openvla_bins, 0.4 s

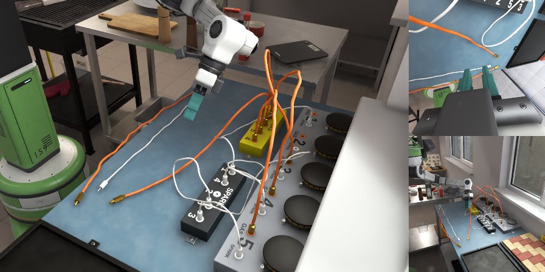R -37 -60 971, -41 87 26, -7 26 -96, 23. Base. Camera 721, 1 -79 -61

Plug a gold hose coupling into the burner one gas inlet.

90 164 109 144 72 139 63 128 128 128
